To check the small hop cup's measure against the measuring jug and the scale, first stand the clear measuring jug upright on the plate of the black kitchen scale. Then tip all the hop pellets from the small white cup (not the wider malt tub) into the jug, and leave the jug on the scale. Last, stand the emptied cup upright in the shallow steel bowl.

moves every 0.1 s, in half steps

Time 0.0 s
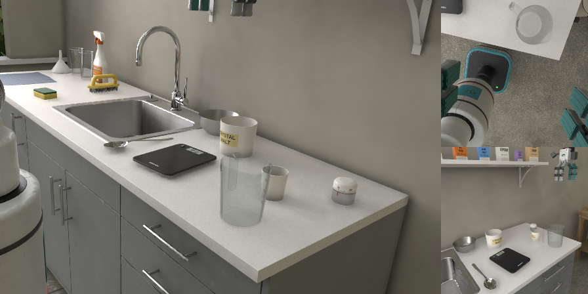C520 R498511481500600500564500423120e382451445

R498498498500500500460
R502506500500500500460
R510518500500498500460
R524536500500492500460
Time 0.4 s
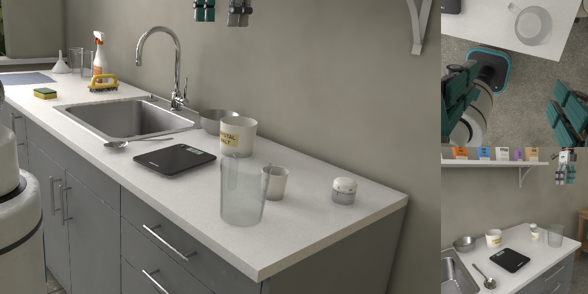C520 R500514481500600500565500424081e384450445

R539556502502482500472
R549572504502472502500
R551580504502468502500
R551582504502466502500
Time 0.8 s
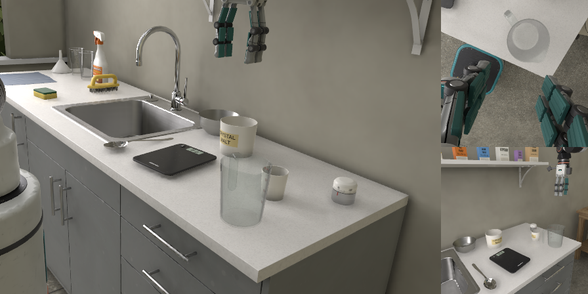C520 R510529482498600501578502437065e395451448

R549582502502464502500
R549584502500464502500
R549584504500464502500
R547584505502464502500
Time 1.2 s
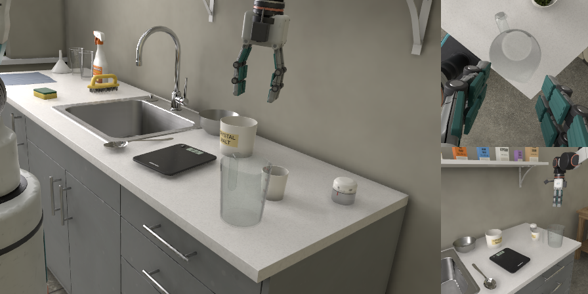C520 R523551484495600501593505465065e411454452

R545586503502464502500
R543586503500466500500
R539586504500466500500
R531582505500470502500
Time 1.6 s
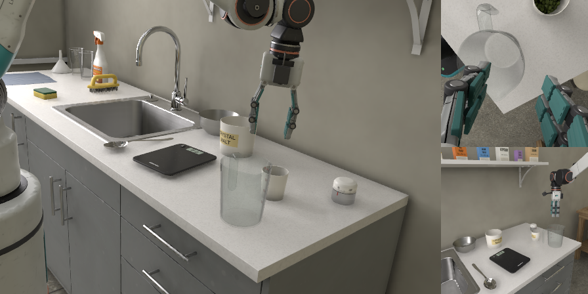C520 R533571484494600501599506491065e428461456

R523572502500476502500
R512554500500486500500
R504534499
R498516500500498500500
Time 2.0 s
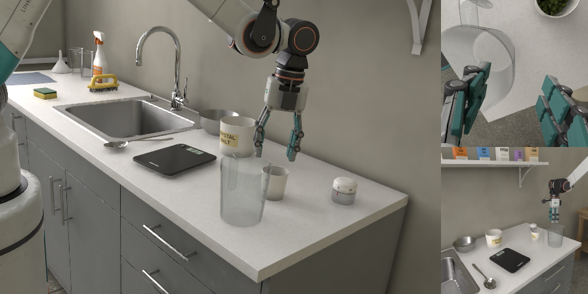C520 R536583485493600500600507500065e437466459

hold
hold
hold
hold
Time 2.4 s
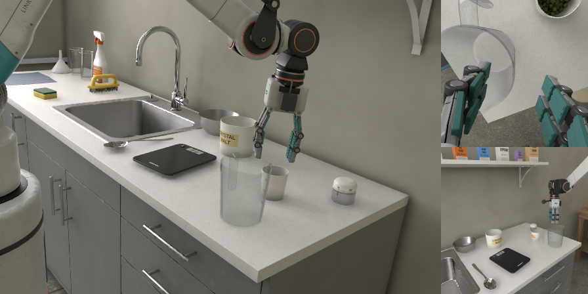C520 R536583485493600500600507500065e438466459

hold
R496494501
hold
hold
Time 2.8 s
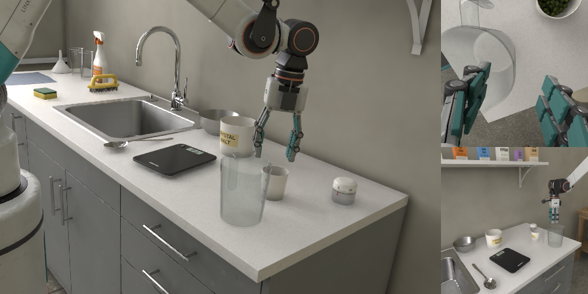C520 R536583485493600500600507500065e438466459

R498500498
R498510498
R495524497500500498500
R491538495
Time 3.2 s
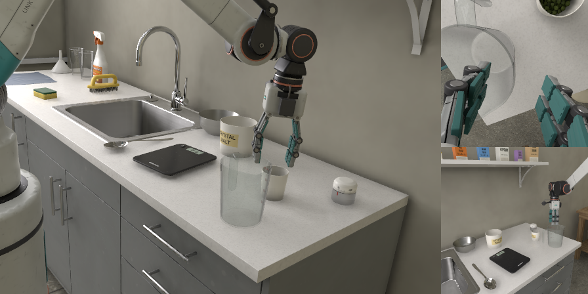C520 R535587484493600500600507500065e439467459

R491546495
R493544497
R493536497
R494524499
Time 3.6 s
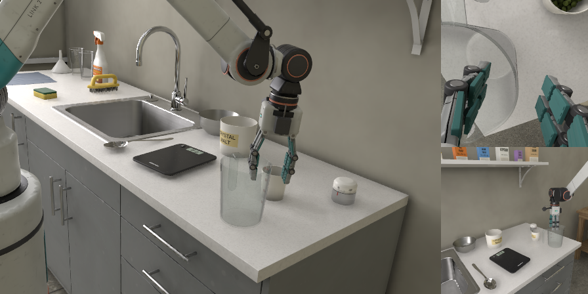C520 R534597484493600500600507500065e443469460

R496514499
hold
R498498500
R498496500500502500460
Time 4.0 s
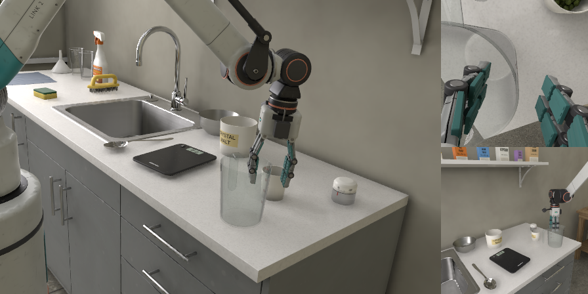C520 R534598484493600500600507500065e444470460

R498496500500502500460
R498498500500500500460
R496498501500500500460
R496496499500500500462
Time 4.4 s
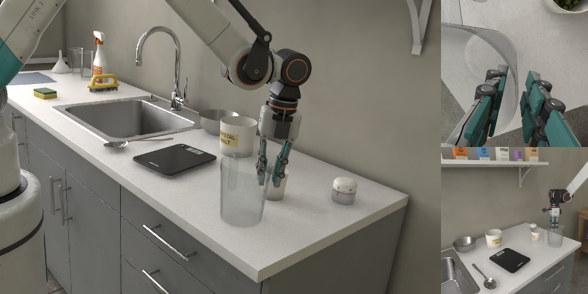C520 R534598484493600500600507500025e444470460

R498496498
hold
hold
hold
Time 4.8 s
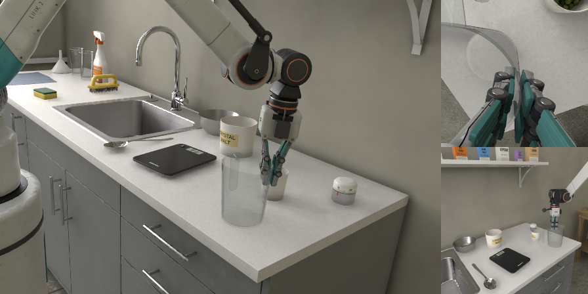C520 R534598484493600500600507500008e444470460

hold
R496486503
R493474507
R483460519
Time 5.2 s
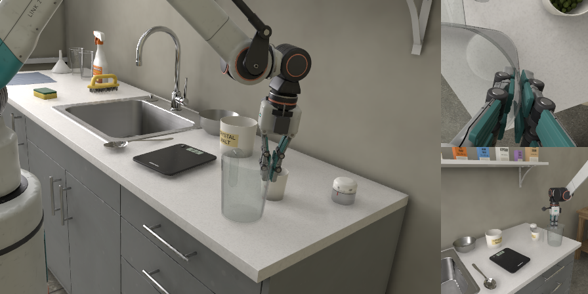C520 R533595485493600500600507500008e443469460

R475450534
R462450555
R453456572
R448464581
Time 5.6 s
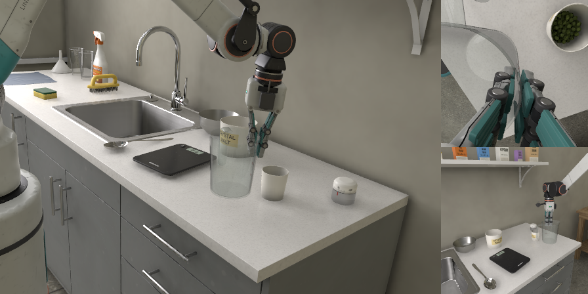C520 R525585498494600500600506500008e434464463

R446472583
R444480584
R445484586
R445486586
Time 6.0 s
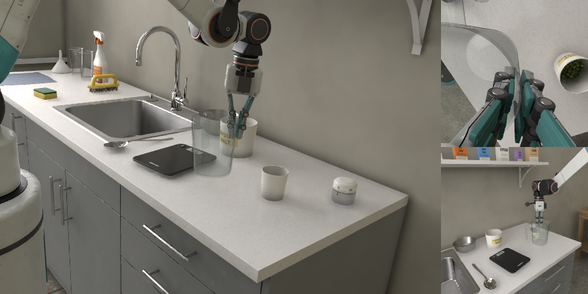C520 R513581518494600499600506500008e427462467

R445490586
R445494586
R445496586
R445498586
